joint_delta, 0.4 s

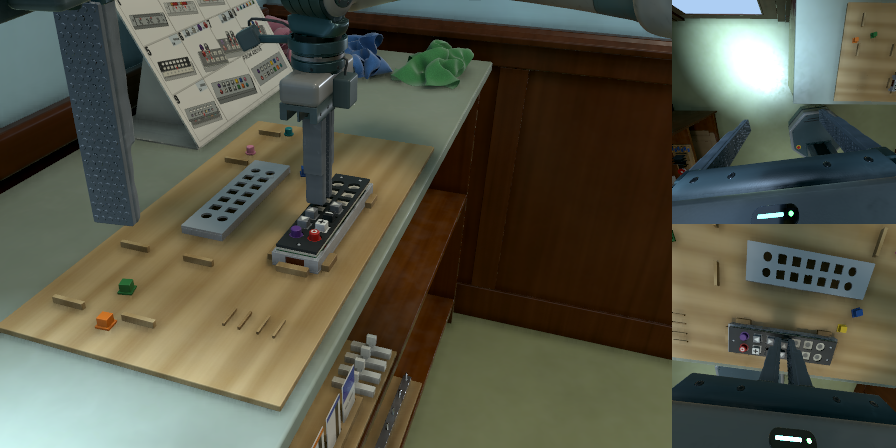R joints 83 53 -84 118 -93 92 -107, 526 -273 60, 0 0 -100, -15 -99 0, 12. L joints 112 48 -87 108 -70 103 -117, 540 260 283, 0 0 -100, 0 -100 0, 128. Torso joints 604. Base. Camera 358 489 459, 16 -85 -50, -98 -19 1

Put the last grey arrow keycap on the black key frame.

R504502495500502497498495 B500500500
